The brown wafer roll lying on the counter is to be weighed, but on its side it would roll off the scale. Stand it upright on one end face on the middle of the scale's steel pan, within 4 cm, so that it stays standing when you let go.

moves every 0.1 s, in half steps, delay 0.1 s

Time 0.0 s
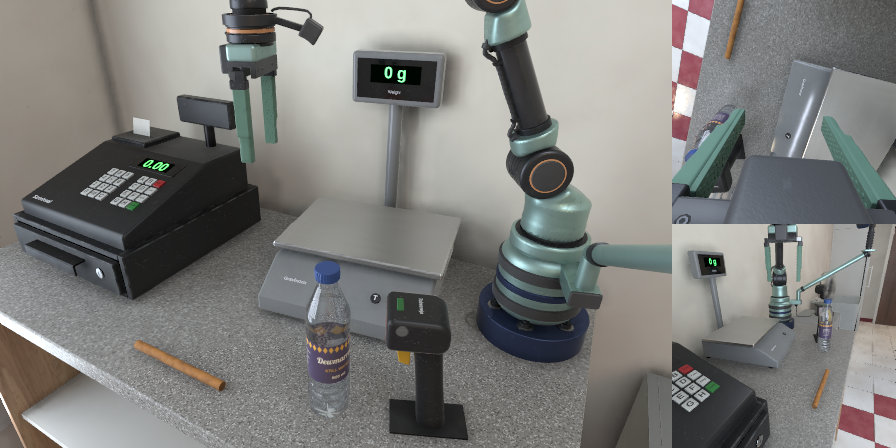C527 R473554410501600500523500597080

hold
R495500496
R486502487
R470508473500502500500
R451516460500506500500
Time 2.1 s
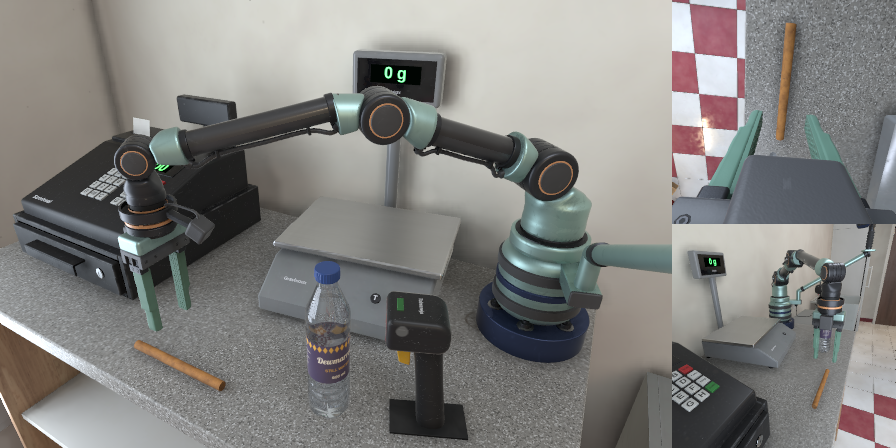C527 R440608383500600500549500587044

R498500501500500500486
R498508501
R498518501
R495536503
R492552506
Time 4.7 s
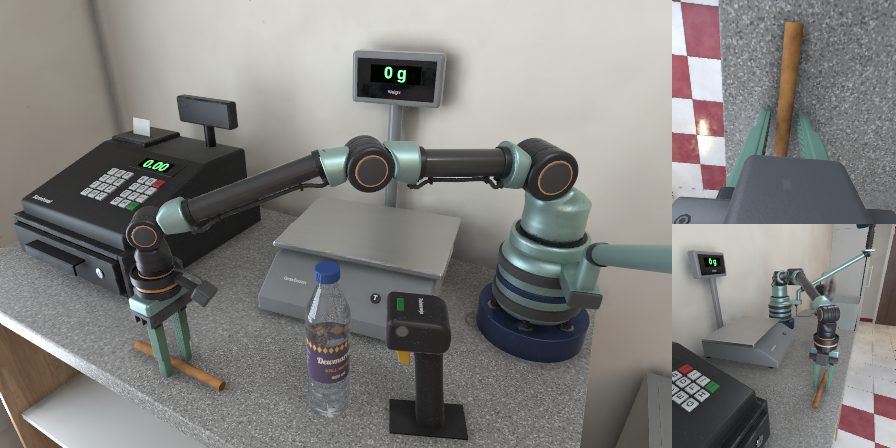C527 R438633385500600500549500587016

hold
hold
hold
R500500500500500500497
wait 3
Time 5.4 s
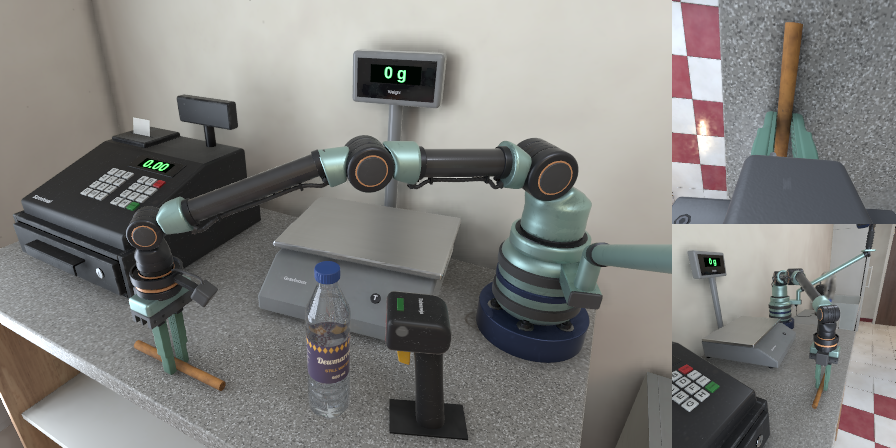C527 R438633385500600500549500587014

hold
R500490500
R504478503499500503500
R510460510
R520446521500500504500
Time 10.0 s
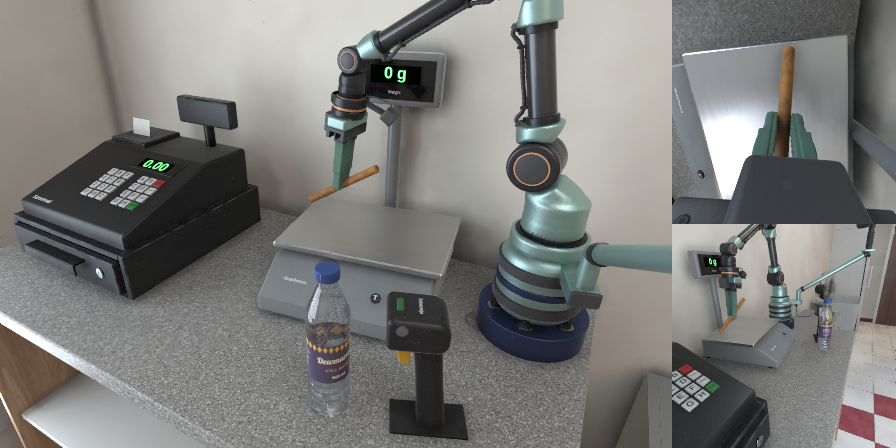C527 R504587460500600500555500583013

R537478476465500446500
R537484476465500448500
R533488478467500452500
R530492479472500456500
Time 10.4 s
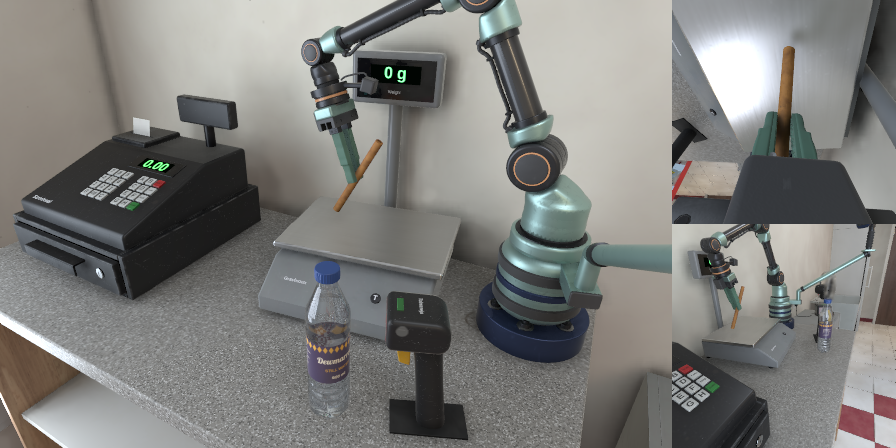C527 R512583455538589475555500584013

R526498484476500463500
R520502487480500472500
R515506490486500478500
R511506492489500483500
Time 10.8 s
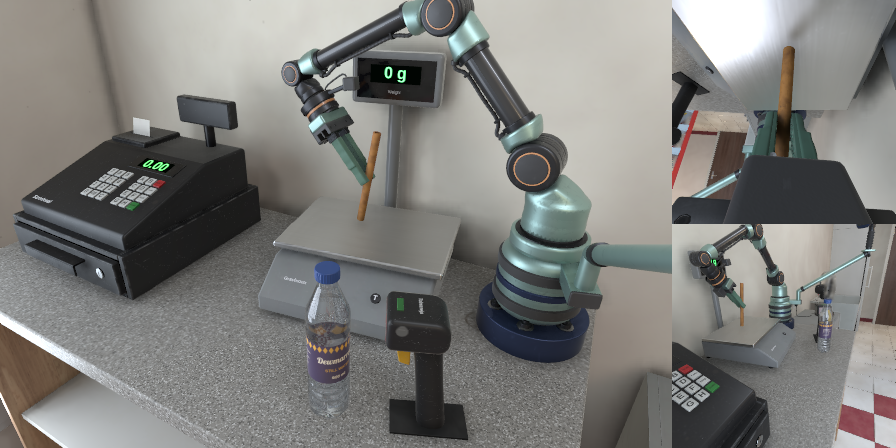C527 R517583452559570461555500584013

R509508495492500489500
R505510497496500493500
R502512499498500496500
R500512500
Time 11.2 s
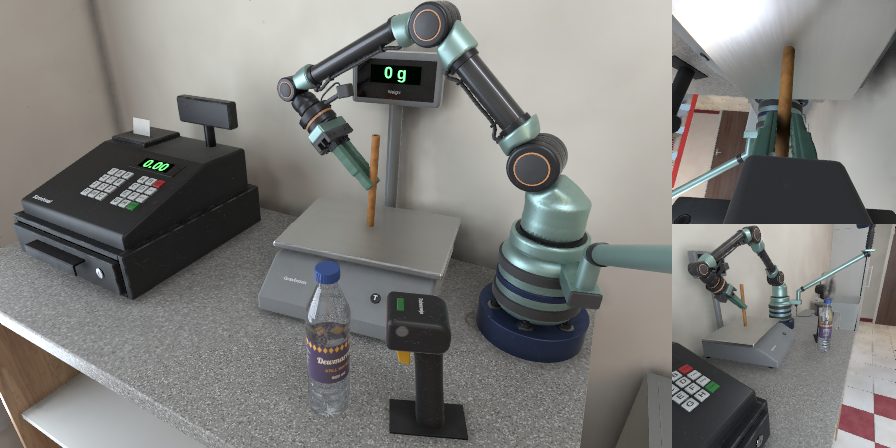C527 R518585451564565458555500584013

R500510500
hold
hold
hold
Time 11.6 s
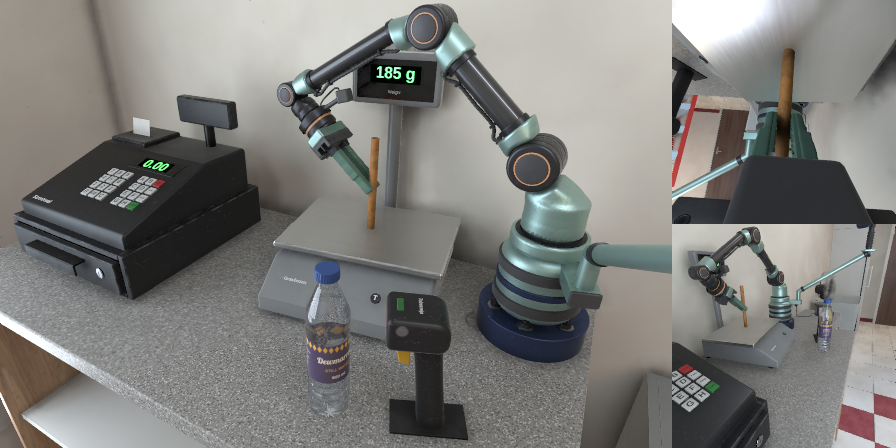C527 R518586451564565458555500584013

R500500500500500500532
hold
hold
hold
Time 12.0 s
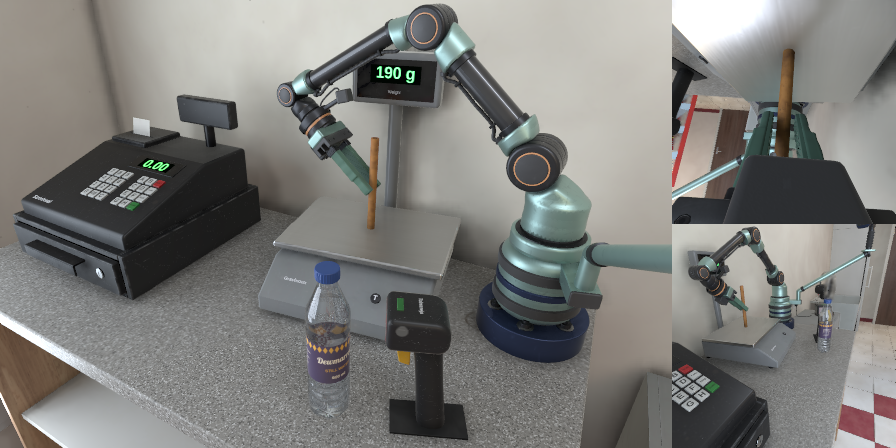C527 R518586451564565458555500584045

hold
hold
R498498501
R495492503501500502500
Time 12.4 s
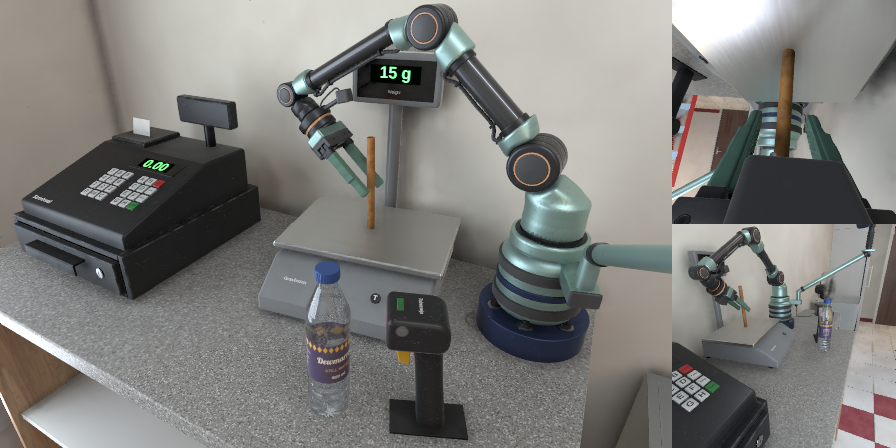C527 R518586451564565458555500584045

R490484507503500505500
R483472511506500508500
R474460516508500511500
R468448521510500515500
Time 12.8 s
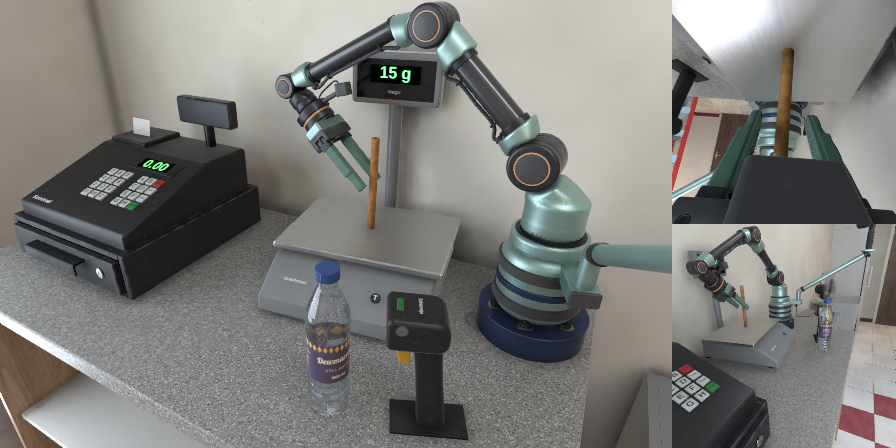C527 R515581453561569460555500584045

R465442523511500517500
R461440525511500517500
R465444523510500515500
R472454520508500514500
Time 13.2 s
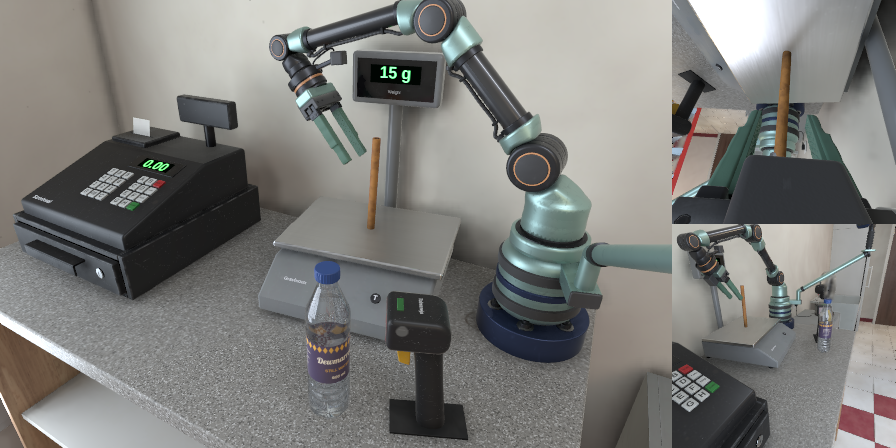C527 R507568458550580467555500583045

R480468513506500511500
R486480508503500505500
R493490504501500502500
hold
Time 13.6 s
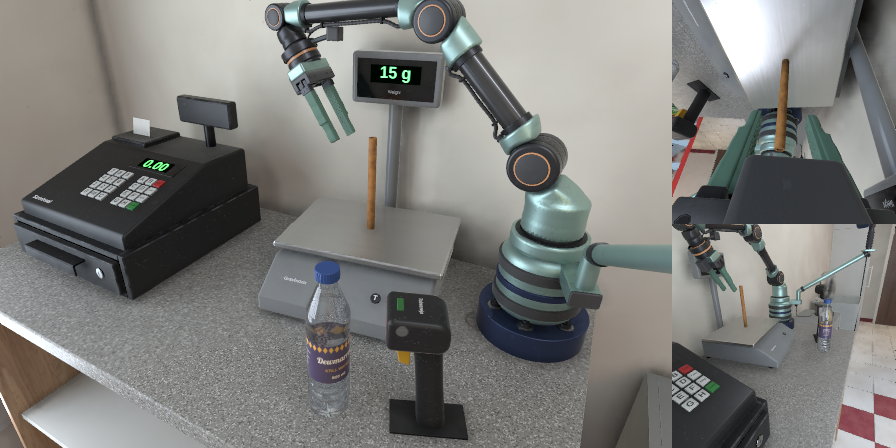C527 R503563461547583469555500584045

hold
hold
R500500500
hold
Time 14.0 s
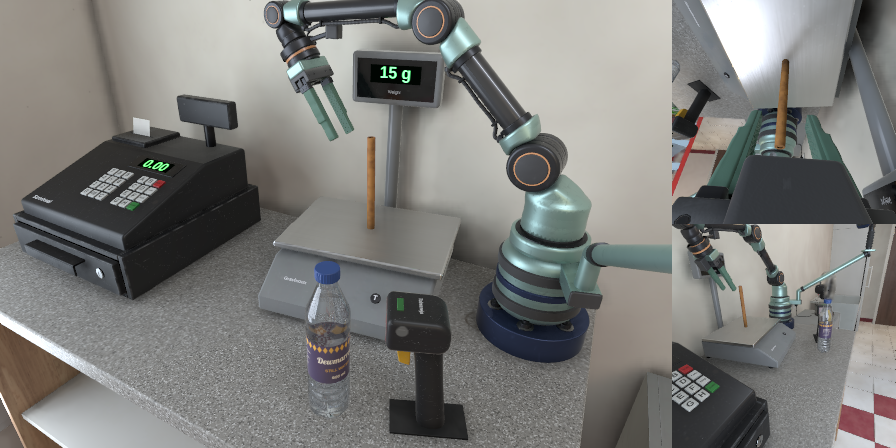C527 R503563461546583469555500584045

hold
hold
hold
hold
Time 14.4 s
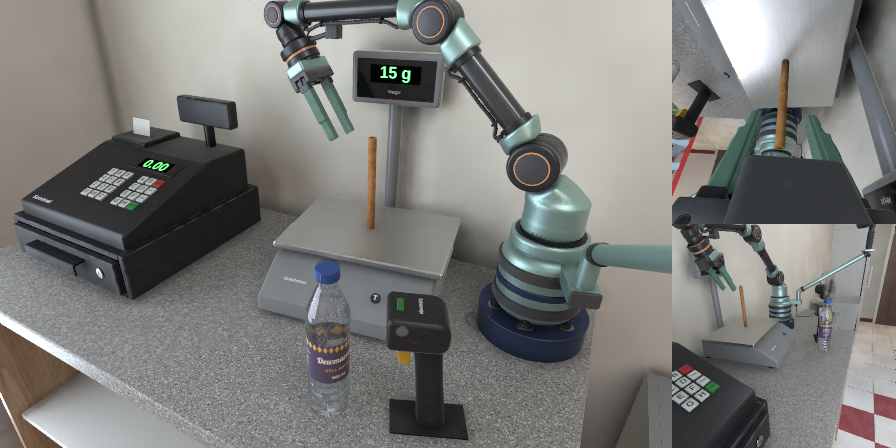C527 R503563461547583469555500584045

hold
hold
hold
hold
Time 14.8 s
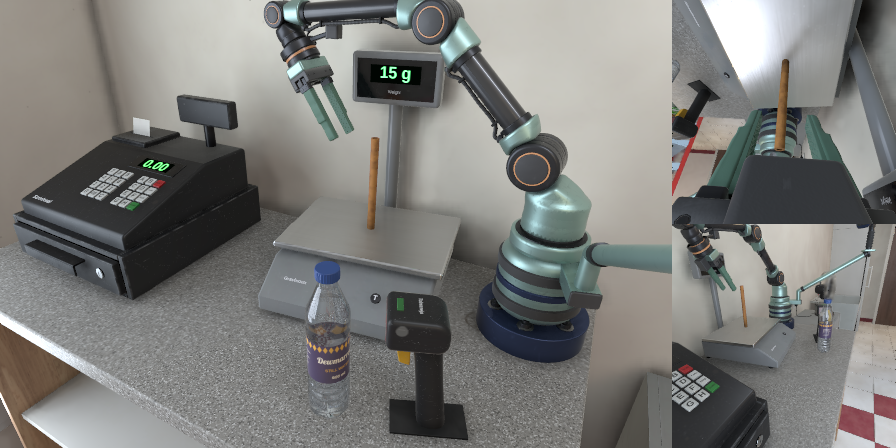C527 R503563461547583469555500584045

hold
hold
hold
hold
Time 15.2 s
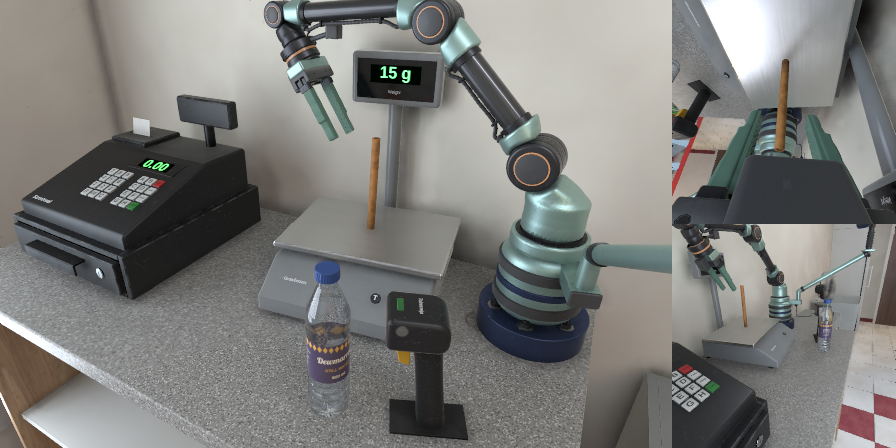C527 R503563461547583469555500584045

hold
hold
hold
hold
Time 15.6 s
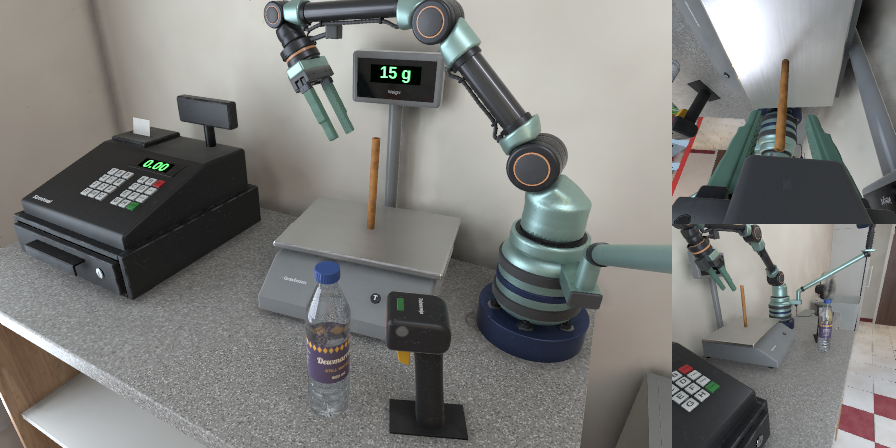C527 R503563461547583469555500584045

hold
hold
hold
hold
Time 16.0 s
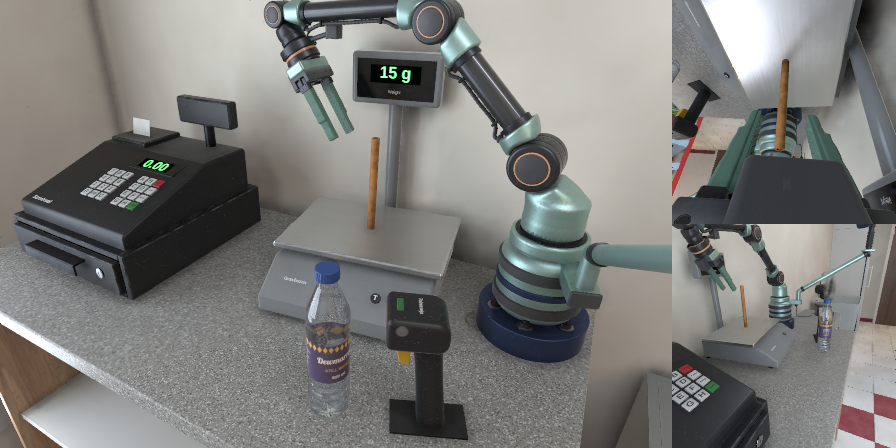C527 R503563461547583469555500584045

hold
hold
hold
hold
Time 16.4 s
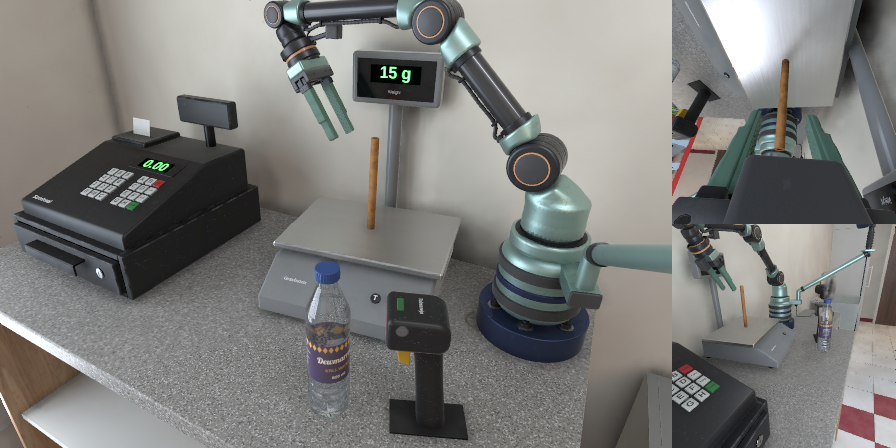C527 R503563461547583469555500584045

hold
hold
hold
hold
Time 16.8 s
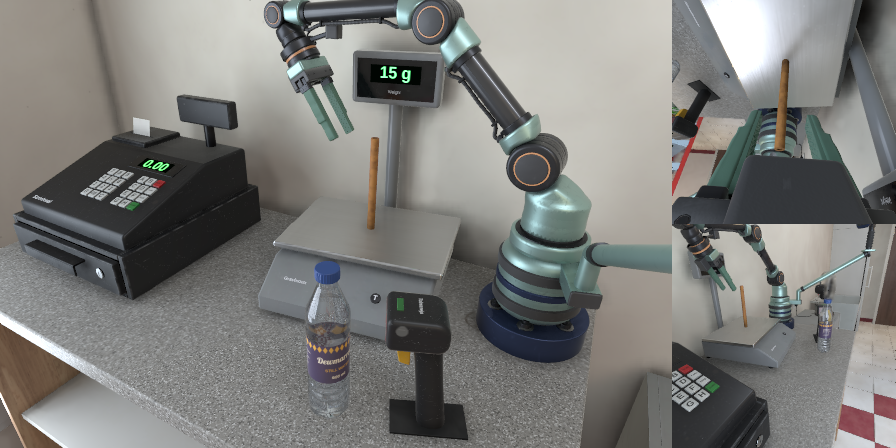C527 R503563461547583469555500584045

hold
hold
hold
hold
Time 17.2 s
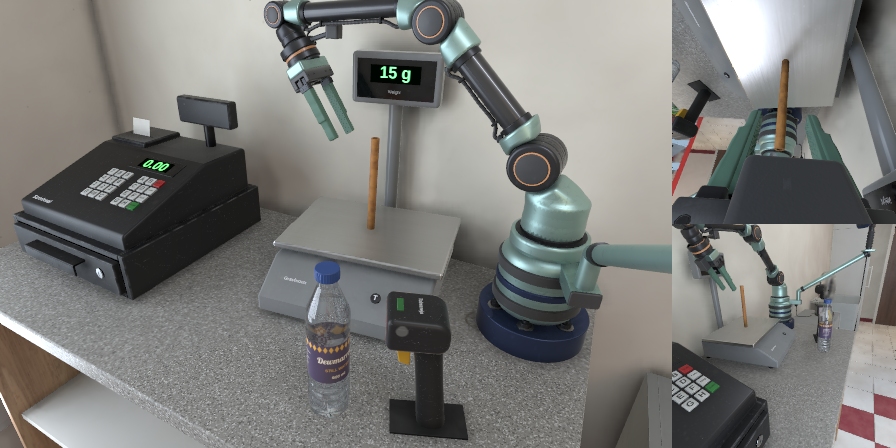C527 R503563461547583469555500584045

hold
hold
hold
hold
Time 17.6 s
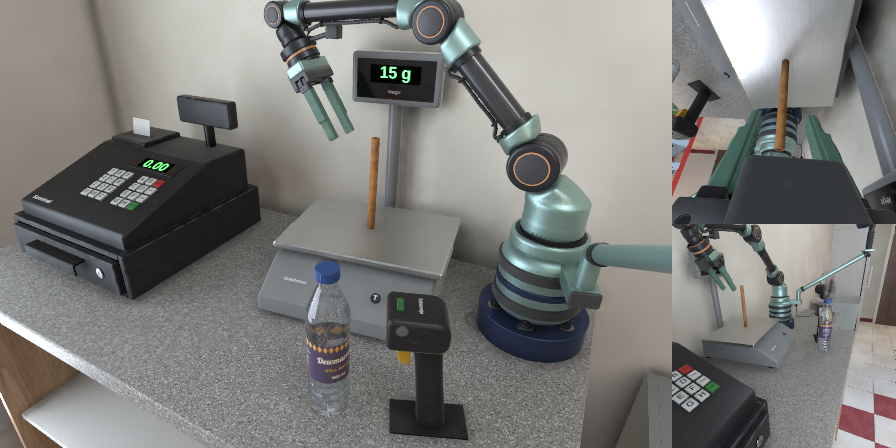C527 R503563461547583469555500584045

hold
hold
hold
hold
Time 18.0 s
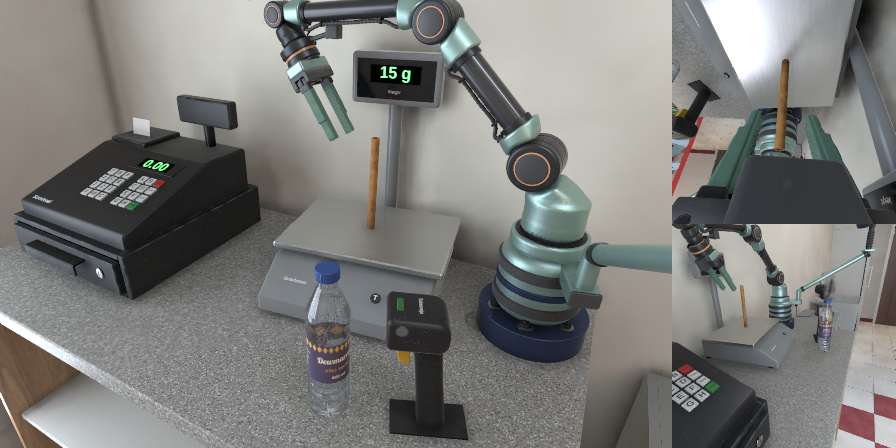C527 R503563461547583469555500584045

hold
hold
hold
hold
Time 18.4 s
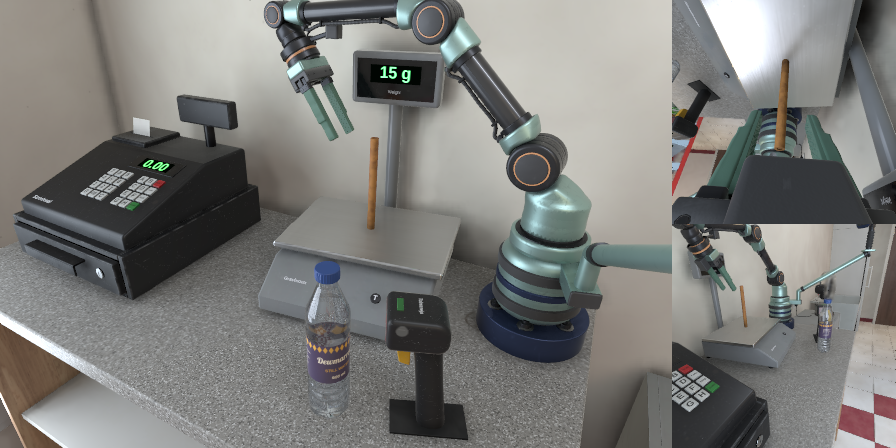C527 R503563461547583469555500584045

hold
hold
hold
hold
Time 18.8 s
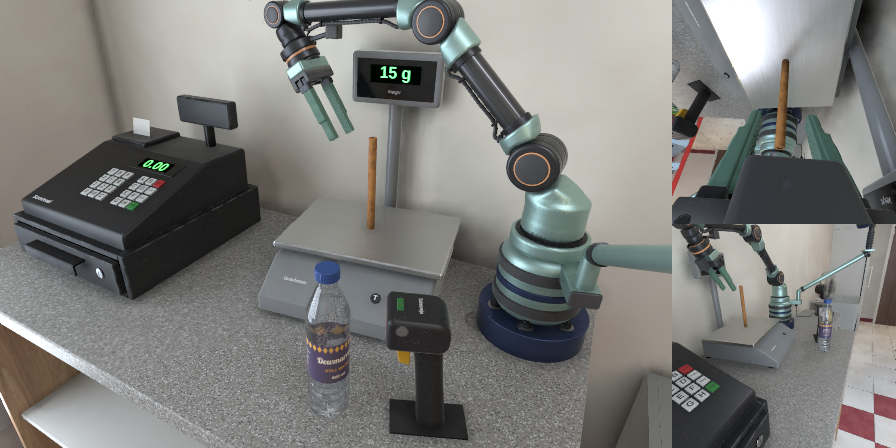C527 R503563461547583469555500584045

hold
hold
hold
hold
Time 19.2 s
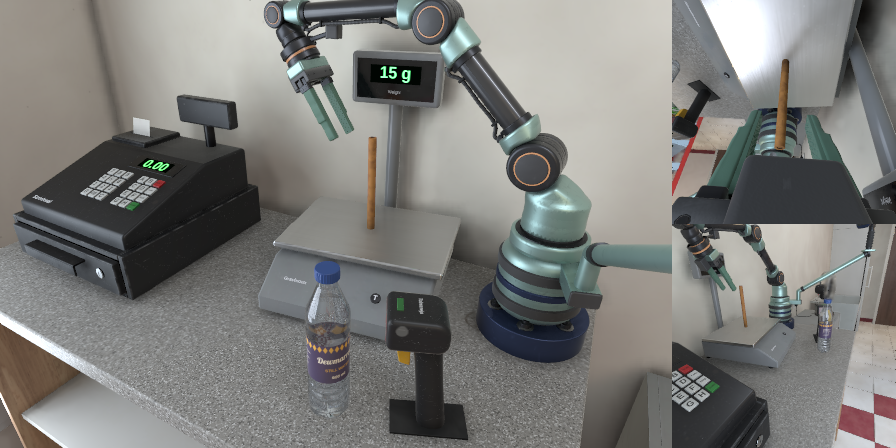C527 R503563461547583469555500584045

hold
hold
hold
hold
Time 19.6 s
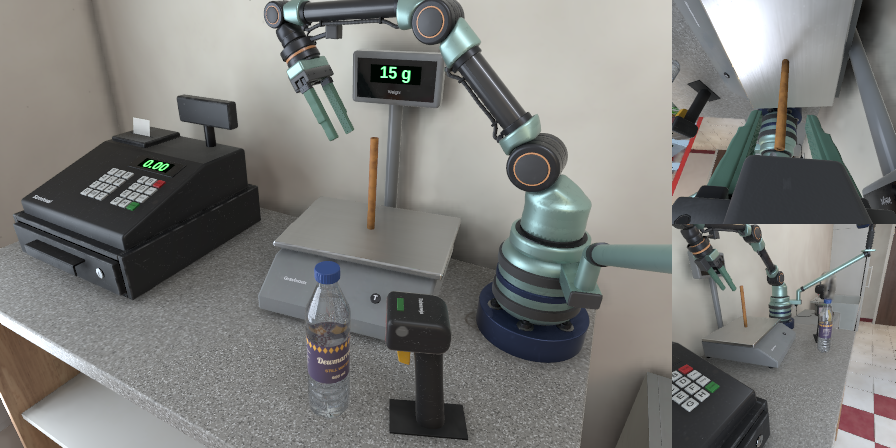C527 R503563461547583469555500584045

hold
hold
hold
hold
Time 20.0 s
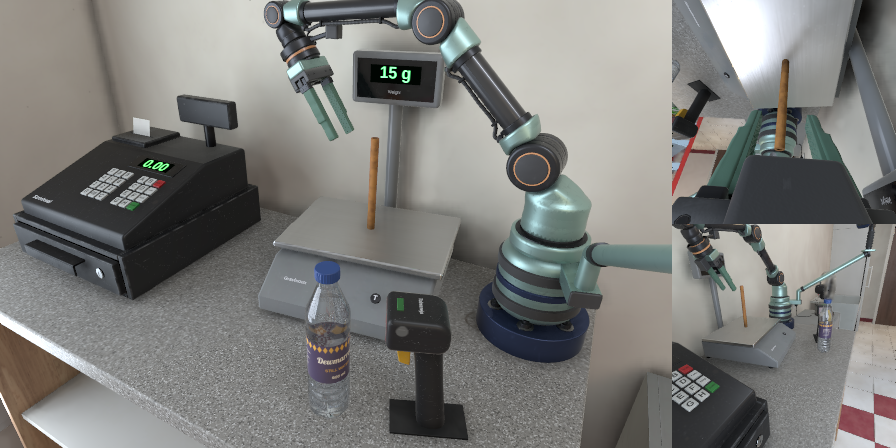C527 R503563461547583469555500584045

hold
hold
hold
hold
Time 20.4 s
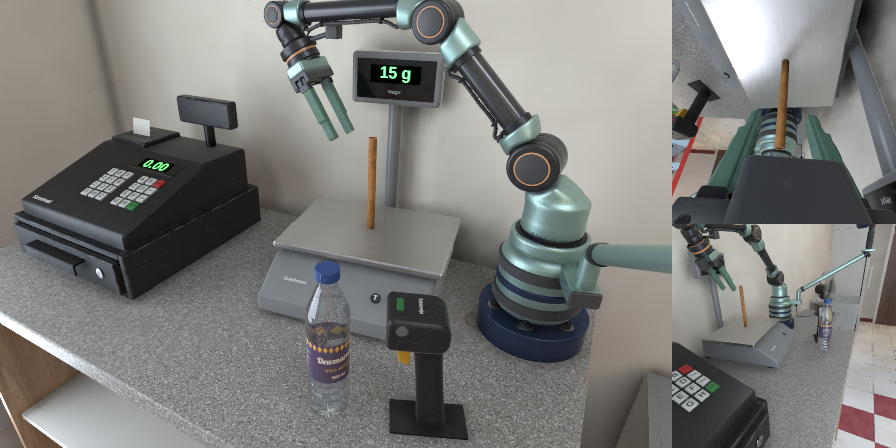C527 R503563461547583469555500584045

hold
hold
hold
hold
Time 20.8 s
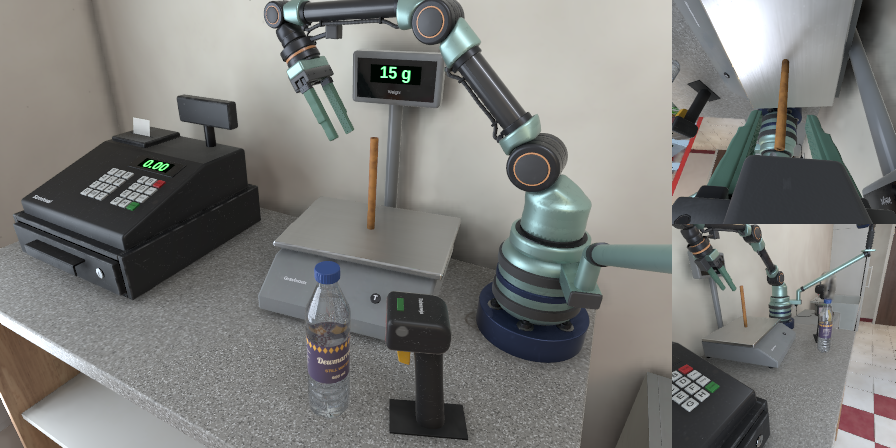C527 R503563461547583469555500584045

hold
hold
hold
hold
